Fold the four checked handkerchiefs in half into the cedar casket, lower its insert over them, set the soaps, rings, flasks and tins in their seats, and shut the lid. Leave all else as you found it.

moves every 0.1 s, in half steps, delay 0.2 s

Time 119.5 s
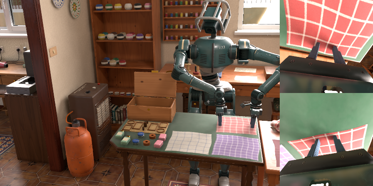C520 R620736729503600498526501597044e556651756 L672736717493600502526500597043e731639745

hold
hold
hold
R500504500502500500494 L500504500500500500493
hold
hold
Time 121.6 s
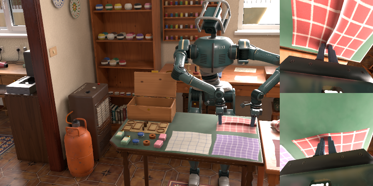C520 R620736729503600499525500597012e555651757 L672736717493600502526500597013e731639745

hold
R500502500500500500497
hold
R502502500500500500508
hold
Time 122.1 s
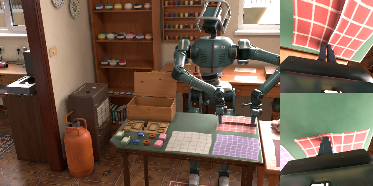C520 R620736729503600499525500597000e556651757 L672736717493600502526500597006e731639745

hold
hold
R498502498500500500495 L500504500500500500495
hold
hold
hold
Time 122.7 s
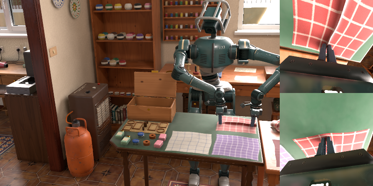C520 R620736729503600499525500597005e556651756 L672736717493600501526500597005e731639745

hold
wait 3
R500486500500502500500
R500470502498504500515
R504470503498504500500
R505482507500504500527
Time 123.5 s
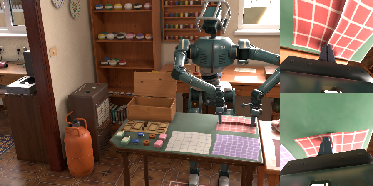C520 R620734729503600499526500596000e555651756 L672736717493600501526500597002e731639745

R507490509500504500500
R506492511500504500517
R505498509500504500500
R505502509500504500508
R505506509
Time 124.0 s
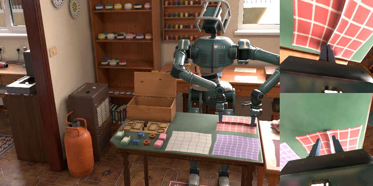C520 R621730732503600498530501595038e554648756 L672736717493600501526501597002e731639745

R505508509500502500500
R503518505
R502526502
R500522500
R500514500e506500499
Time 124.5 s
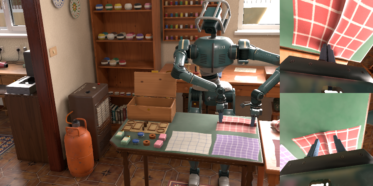C520 R622733733503600498532501595046e555649756 L672736717493600501526501597002e731639745

R500512500
R500510498
hold
R500504500
hold
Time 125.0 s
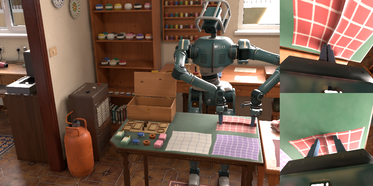C520 R622736733503600497532502595046e556650756 L672736717493600501526501597002e731639745

hold
R500504500502500500494
hold
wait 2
R500504502500500500494
hold
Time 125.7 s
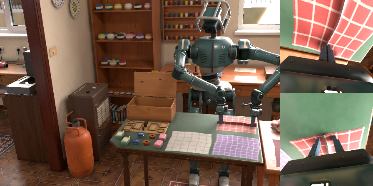C520 R622736733503600497532502595040e557650756 L672736717493600501526501597002e731639745

hold
hold
R500504502502500500494
hold
hold
hold
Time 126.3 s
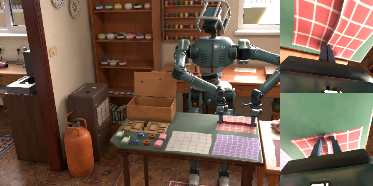C520 R622736733502600497532502595029e557650756 L672736717493600501526501597002e731639745

R500504502500500498494
hold
hold
hold
R500504500502500500494
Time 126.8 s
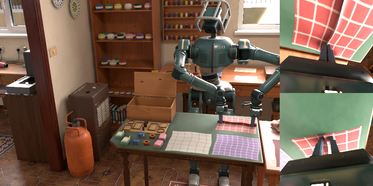C520 R622736733503600497532502595023e556650756 L672736717493600501526501597002e731639745

hold
hold
hold
R500504502500500500494
hold
hold
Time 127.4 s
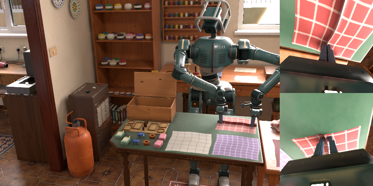C520 R622736733503600497532502595017e557650756 L672736717493600501526501597002e731639745

hold
R500504502502500500496
hold
hold
hold
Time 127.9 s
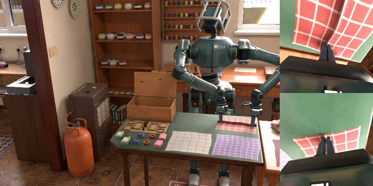C520 R622736733503600497532502595006e557650756 L672736717493600501526501597002e731639745

R500504502500500500495
hold
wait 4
R500490500 L502490500
R500476500 L502476500
R498458500 L500460500500502500500
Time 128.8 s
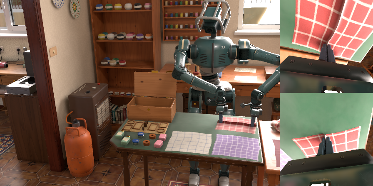C520 R622736733502600497532502595002e557650756 L672736717493600501526501597002e731639745

R498450500 L500450500500504500500
R498448500 L500446500500504500500
R500446500 L500446500500504500500
R500446500 L500448500502504500500
R500446500 L502448500502504500500
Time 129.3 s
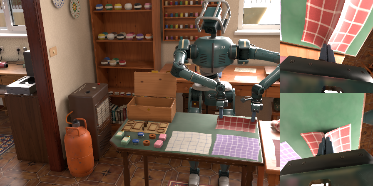C520 R622726733503600497532502595002e554644755 L672726717493600501528501596002e734635747

R498448500 L502448500500504498500
R498448500 L500448500500504498500e507474507
R491446503 L494446501
R485446506 L487446506500502500500
R469446513 L471446513
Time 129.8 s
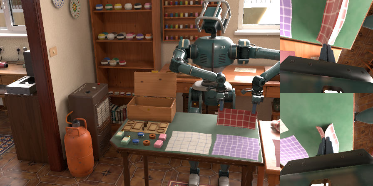C520 R622712733503600497532502595002e552636755 L672712717493600502531500595002e737630750

R456444519 L460446520
R450444522 L452444522
R450444522 L452442522
R450444522 L452442522
R450444522 L453444525e469470481
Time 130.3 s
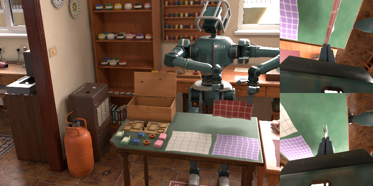C520 R614697737503600497532502595002e542627758 L664697721493600502532500595002e735624749

R445448523502498502500 L449448526e467464480
R443456525 L445456525502500498500
R432470529504500501500e440480545 L434470532504500499500
R423486536506498501500 L425486536506498499500
R419494537508498501500 L420494539507498497500
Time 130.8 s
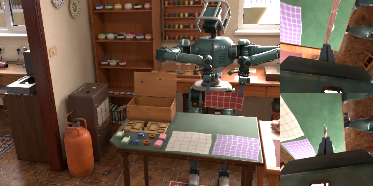C520 R600683744503600498532501595002e528620766 L651683727493600502532500595002e727617743

R419496537508498501500 L418494539507498497500
R419494537508498499500 L420494539506498499500
R419494537508498499500 L420494541508498499500
R419494537508500501500 L420494539506500499500e414490480
R419494537508498501500 L418494539507500497500e409486485
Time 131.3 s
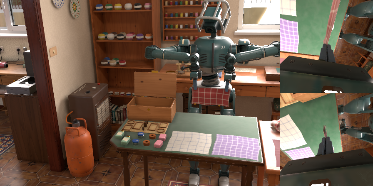C520 R580680754504600504530495595002e510620783 L630680737495600508531494595002e707613734

R419492537508498501500 L418494539507498497500
R419492537506498501500 L418494541506498499500
R419494537506498501500e469506586 L418496541508498499500
R419494537508498501500 L418496539508498499500
R417494537510500502500 L418494541506498499500
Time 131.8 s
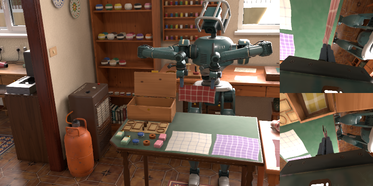C520 R559678764505599510529488595002e497623805 L609678748497599513530488595002e684611730

R417494537508500501500 L418494541506498499500
R419494537508498501500 L418494539507498497500
R419492537508498501500 L416494539506498499500
R419492537508498501500 L418494541506498499500
R423494538508498501500 L420494539508498499500
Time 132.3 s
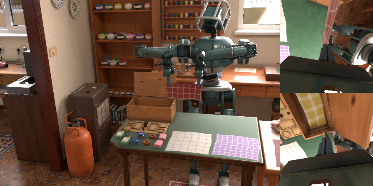C520 R538676774506598517528482594002e493627827 L588676759499598519528482594002e661612733

R432494531 L432496533506498499500
R447496524506498501500 L447498526504498499500
R471498513 L469498513
L489500504
hold
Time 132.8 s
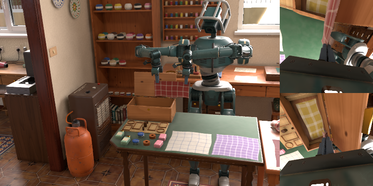C520 R520675783507597523526476593002e493631841 L569675768500597524526476594002e643615740

hold
hold
hold
hold
B500499500
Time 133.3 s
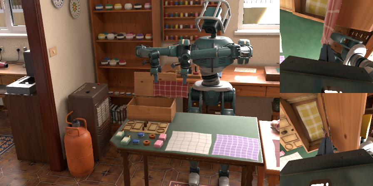C520 R519675784506597524526475593002e493631842 L568675769500597525526476594002e641615741

B500495500
B500489500
B500482500
B500476500
B500471500
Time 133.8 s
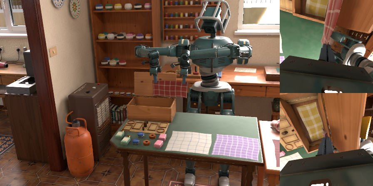C520 R517675784506597524526475593002e491631842 L566675769499597525526476594002e639615741

B500468500
B500466500
B501466501
B501468501
B500472500
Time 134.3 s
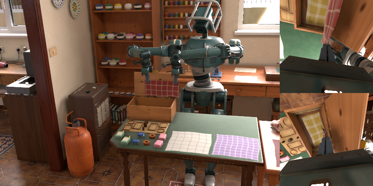C520 R502675788506597524526475593002e476631845 L551675772500597525526476594002e624615744

B500477500
B500483500
B500491500
R502498500500500500500
R502498500
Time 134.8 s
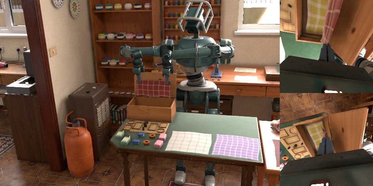C520 R488675791506597524526475593002e463631848 L537675775500597525526476594002e611615747

hold
hold
hold
hold
hold
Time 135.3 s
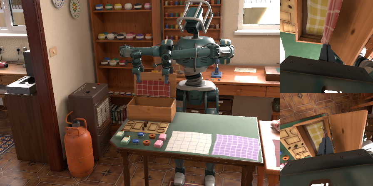C520 R488675791506597524526475593002e462631848 L537675775500597525526476594002e610615748

hold
hold
hold
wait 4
R499514504502500500500 L501514504502500500500
R501528508 L503528507504500499500
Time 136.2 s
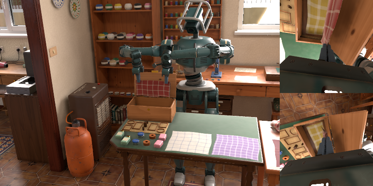C520 R487675791506597524526475593002e462631848 L537675775500597525526476594002e610615748

R502542512504500499500 L502542511504500499500
R502550514507500497500 L504550513507500497500
R500556514507500497500 L504556515507500497500
R500554514504500499500 L504556513506500499500
R502550514504500499500 L504550513504500499500
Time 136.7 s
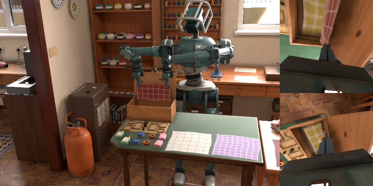C520 R488684793508596528525471592002e462632850 L537684778501596529525472592002e610620747

R504546515504500499500 L506544513504500499500
R502542514 L506542513504500499500
R502538514504500501500 L506540513504500499500
R504538515 L506538515
R502538512502500500500 L504536513502502498500
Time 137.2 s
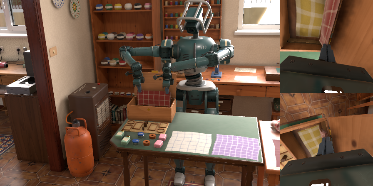C520 R488697797509595531525468591002e463633851 L538697781502594533525467591002e609628746

R501536506 L503536505
R499534496498500500500 L501534494498500500500
R496532485496500501500 L498534486494500501500
R493530479493500503500 L495532479494500501500
R492532474491500503500 L494532475493500503500
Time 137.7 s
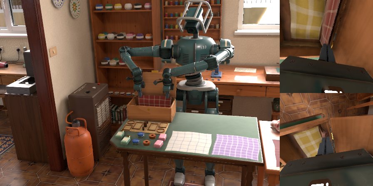C520 R489707798509594532525467591002e462633850 L539706783502594534525467591002e608634747

R492532472491500503500 L493532470491500503500
R491530470491500503500 L493530468491500503500
R491530470491500503500 L491530468492500501500
R493530470491500503500 L493530470492500501500
R493528470493500503500 L493530470491500503500
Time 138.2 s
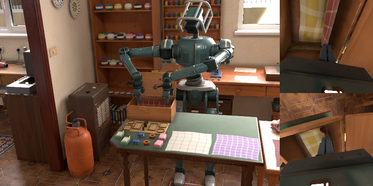C520 R487715792507597525526474593002e462634845 L537715776500596528526473593002e607637748

R493526470493500503500 L491526468491500503500
R491522468491500503500 L491522468491500503500
R491520468489500502500e499500480 L491520468491500503500
R493520468492500501500e500498478 L491518470491500503500
R492516472492500501500 L492516474491500503500
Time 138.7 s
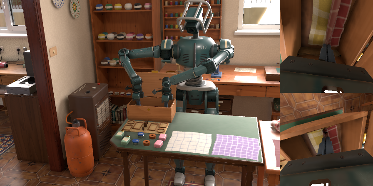C520 R485722783505598518526481595002e461636838 L535722768499598520526481595002e605641749

R495512481494500501500 L495514479
R498506489 L498508488496500501500
R499502496 L499502496498500500500
hold
hold
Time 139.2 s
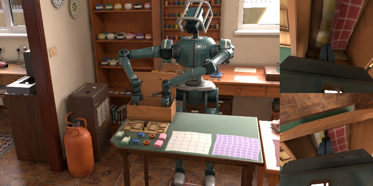C520 R483725778504599513526486595002e461636834 L533725762497599515527486595002e604642750

R500500500
hold
L502500500
hold
hold
L502500500
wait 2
R497502491498500502500 L499502492498500500500
R496504485496500501514 L496504485496500501514
R496504487 L496504487
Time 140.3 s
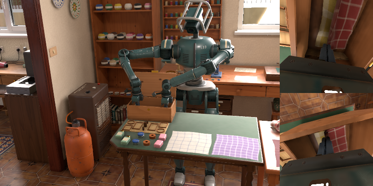C520 R483725778504599513526486595002e461636834 L533725763497599515527486595002e604642750

hold
R498500498 L498500498
R499500496 L499500496
R499500492498500502500 L497500491
R498500489 L498500489498500502500
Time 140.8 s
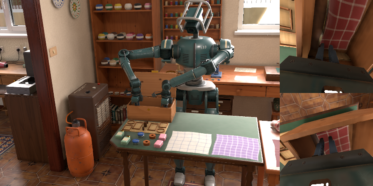C520 R482726776503599511526488596016e462636833 L533726760497599513527488596016e604642751

R496500487496500501500 L496500487496500501500
R496500487496500501500 L496500487494500501500
R496500487496500501500 L496500487494500501500
R498496488496500501500 L496496489496500501500
R497482491 L497482491
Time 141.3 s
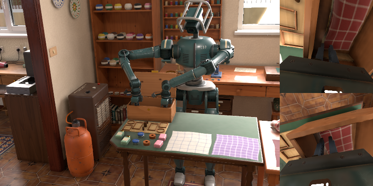C520 R482726773502600509526491596016e462636832 L532726757496599511527491596016e604642751

R499466496498500500500 L499468496
R498458500 L500460498
R500456500500500500506 L500454500500500500506
R500438500 L500438500498500500500
R500418502498500502508 L502418500498500500513
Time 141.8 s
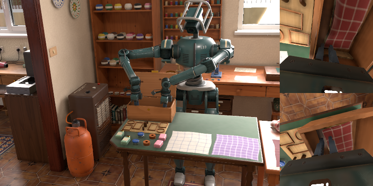C520 R481720771502600506527493596016e461635834 L531720756495599509527493596016e604638750

R499408504 L502410502
R499408504500500500506 L501408504500500500519
R500408502500500500500 L502408502
R500416502 L502414502498500500500
R502446502 L500446502
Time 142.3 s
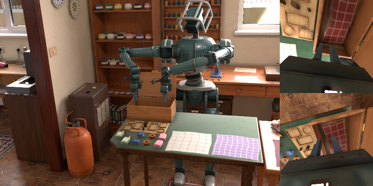C520 R481699772502600505527495596035e461632840 L532699756495600508527494596027e607626748

L500482502500500500500
hold
R498502498 L500502498
hold
R500500500 L500500500
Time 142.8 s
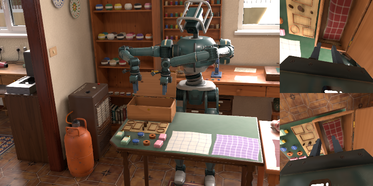C520 R481687772501600505527495596035e461631842 L532687756495600507527495596035e608619748

B503502500
B509507500
B515512500
B516512500
hold
